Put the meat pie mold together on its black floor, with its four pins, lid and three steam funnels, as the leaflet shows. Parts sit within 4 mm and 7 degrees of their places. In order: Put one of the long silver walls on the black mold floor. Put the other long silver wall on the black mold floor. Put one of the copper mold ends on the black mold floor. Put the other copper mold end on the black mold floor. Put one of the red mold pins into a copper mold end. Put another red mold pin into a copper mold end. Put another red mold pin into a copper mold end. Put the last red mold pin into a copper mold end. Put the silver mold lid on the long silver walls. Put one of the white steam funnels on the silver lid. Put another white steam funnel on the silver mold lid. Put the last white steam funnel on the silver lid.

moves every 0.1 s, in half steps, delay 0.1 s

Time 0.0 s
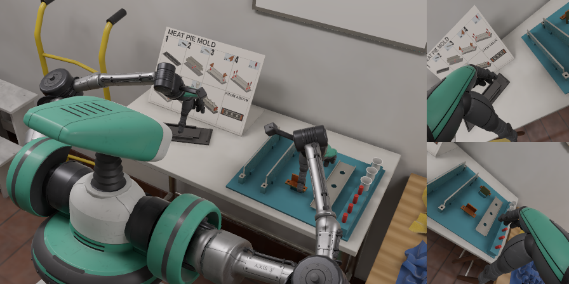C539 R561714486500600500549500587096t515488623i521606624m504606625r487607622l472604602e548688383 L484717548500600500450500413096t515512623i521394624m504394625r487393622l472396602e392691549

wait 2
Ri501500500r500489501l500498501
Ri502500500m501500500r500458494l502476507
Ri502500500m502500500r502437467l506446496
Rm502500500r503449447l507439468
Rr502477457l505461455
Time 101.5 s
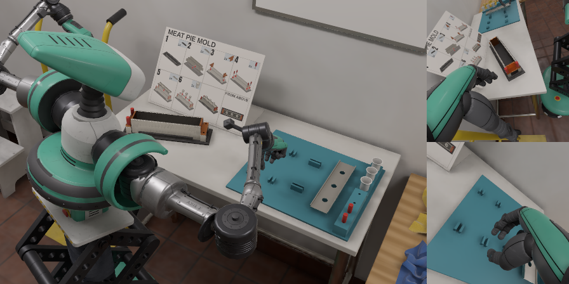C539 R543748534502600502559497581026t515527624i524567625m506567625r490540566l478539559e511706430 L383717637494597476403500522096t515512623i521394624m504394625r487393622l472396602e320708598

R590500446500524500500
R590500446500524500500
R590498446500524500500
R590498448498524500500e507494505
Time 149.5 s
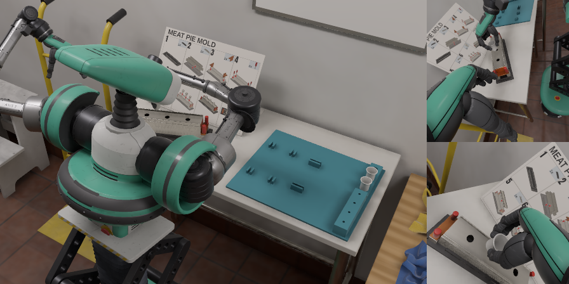C539 R450741607500600500505500600020t515527625i524561625m506563625r490542557l479542552e520696538 L377717611501597476400500496096t515512623i521394624m504394625r487393622l472396602e327707556

R486500503
R502498500
hold
hold
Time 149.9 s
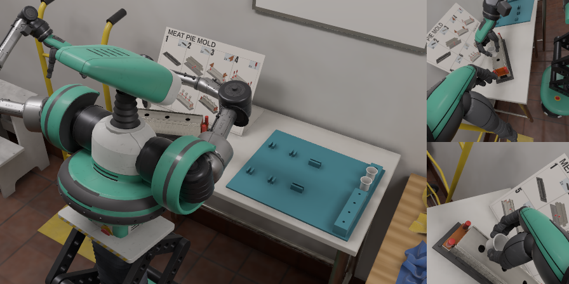C539 R441742609499600500500500600020t515527625i524561625m506563625r490542557l479542552e516694540 L377717611501597476400500496096t515512623i521394624m504394625r487393622l472396602e327708556

R500500500500498500500
R498506500
R496520502
R494522503
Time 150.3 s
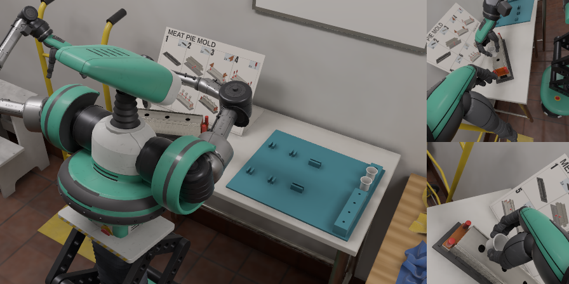C539 R441742609499600500499500600020t515527625i524561625m506563625r490542557l479542552e516695540 L377717611501597475400500496096t515512623i521394624m504394625r487393622l472396602e327708556

R496512500
hold
hold
hold
hold
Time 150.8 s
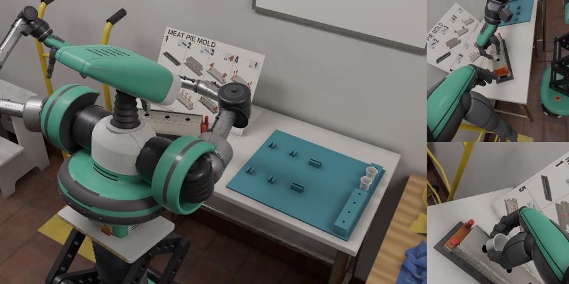C539 R440745609499600500499500600020t515527625i524561625m506563625r490542557l479542552e515696540 L377717611501597476400500496096t515512623i521394624m504394625r487393622l472396602e327708556

R500502498500498498500
R498504496
R498504496500500498500
R500504496500500498500
R500506498
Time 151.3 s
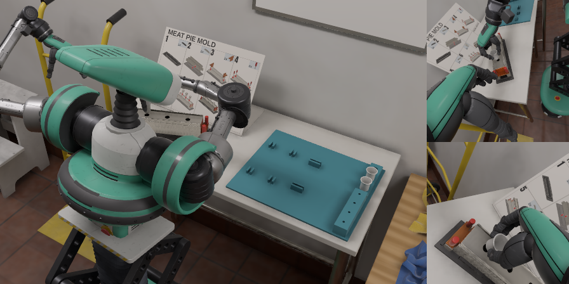C539 R440746609500600500498500600020t515527625i524561625m506563625r490542557l479542552e515696540 L377717611501597475400500496096t515512623i521394624m504394625r487393622l472396602e327708556

R500508500
R500508500
R500508498
R500510498
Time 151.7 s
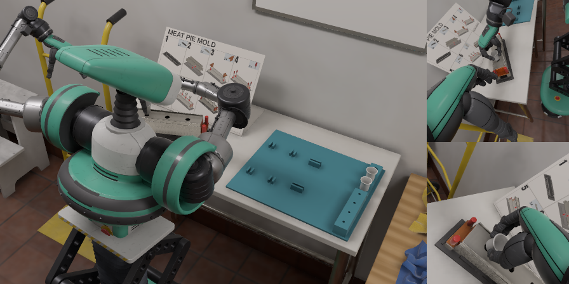C539 R440748609501600500498500600020t515527625i524561625m506563625r490542557l479542552e515697541 L377717611501597475400500496096t515512623i521394624m504394625r487393622l472396602e327708556

R500510500
R500508500
R500508500
hold
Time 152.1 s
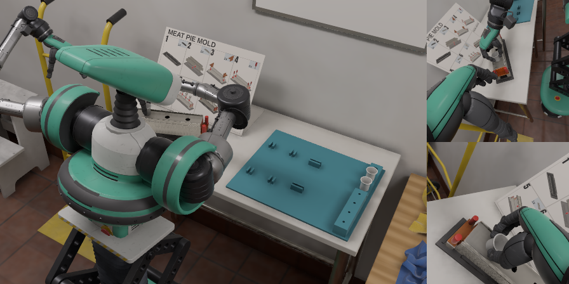C539 R440750609501600500498500600020t515527625i524561625m506563625r490542557l479542552e515698541 L377717611501597476400500496096t515512623i521394624m504394625r487393622l472396602e327708556

Rt501508498
hold
hold
Rt500504499i500499500m500497499
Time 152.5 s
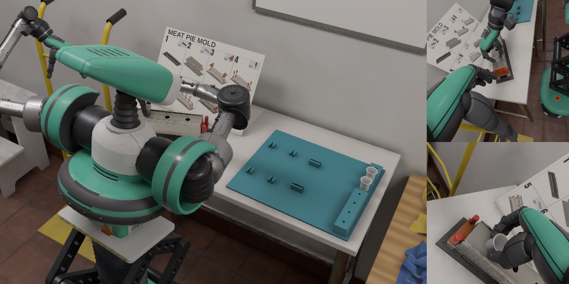C539 R440751609501600500498500600019t515528625i524561625m506563625r490542557l479542552e515698541 L377717611501597476400500496096t515512623i521394624m504394625r487393622l472396602e327708556

Rt499500500i500499500m500499500
Rt500499500i500501500m500501500
Rt500498500i500502500m500502500
Rt500498500i500503500m500503500
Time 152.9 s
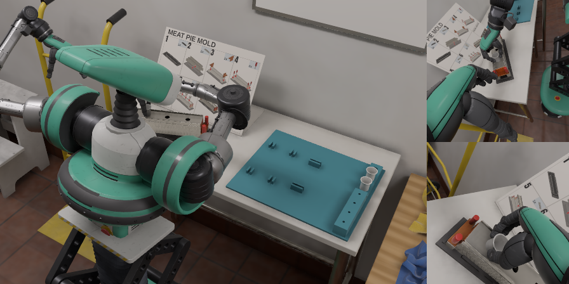C539 R440751609501600500498500600021t515526625i524561625m506564626r490542557l479542552e515698541 L377717611501597475400500496096t515512623i521394624m504394625r487393622l472396602e327708556

Rt500497500i500503500m500503500
Rt500493500i500510500m500508500r500499502l500499501
Rt500495500r500497504l500500503
Rt500497500i500507500r500498506l500498505
